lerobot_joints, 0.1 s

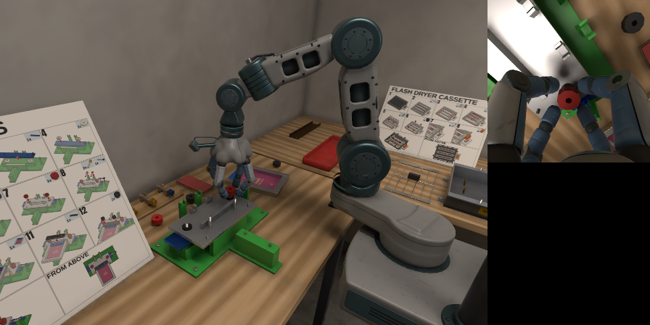R joints 15 -40 7 118 1 55 107, 516 90 107, 0 -1 -100, 12 -99 1, 41, tips 0 -30 157, 30 0 157, 0 30 157, -30 0 157. Torso joints 586. Base. Camera 78 683 551, 50 -75 -44, -82 -57 5
{"j1.pos": 15.1, "j2.pos": -39.6, "j3.pos": 7.3, "j4.pos": 117.7, "j5.pos": 0.5, "j6.pos": 55.1, "j7.pos": 107.3, "grip.pos": 26, "thumb_x.pos": 0.0, "thumb_y.pos": -30.1, "thumb_z.pos": 157.4, "index_x.pos": 30.0, "index_y.pos": 0.0, "index_z.pos": 157.2, "middle_x.pos": 0.0, "middle_y.pos": 30.0, "middle_z.pos": 157.0, "ring_x.pos": -29.5, "ring_y.pos": 0.0, "ring_z.pos": 157.5, "t1.pos": 586.0, "forward.pos": 0.0, "left.pos": 0.0, "turn_left.pos": 0.0}

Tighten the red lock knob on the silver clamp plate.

{"j1.pos": 17.9, "j2.pos": -43.5, "j3.pos": 8.5, "j4.pos": 116.3, "j5.pos": 0.4, "j6.pos": 55.4, "j7.pos": 78.9, "grip.pos": 26, "thumb_x.pos": 0.0, "thumb_y.pos": -30.3, "thumb_z.pos": 157.4, "index_x.pos": 30.0, "index_y.pos": 0.0, "index_z.pos": 157.2, "middle_x.pos": 0.0, "middle_y.pos": 29.4, "middle_z.pos": 157.0, "ring_x.pos": -29.8, "ring_y.pos": 0.0, "ring_z.pos": 157.6, "t1.pos": 586.0, "forward.pos": 0.0, "left.pos": 0.0, "turn_left.pos": 0.0}
